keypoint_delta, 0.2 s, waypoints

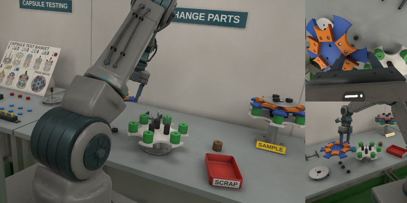R -78 305 1003, -26 97 -3, 96 26 12, 68. Base. Camera 476, 3 30 95, 100 -8 0

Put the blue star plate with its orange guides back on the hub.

R558485478537510504460489494 B500500500
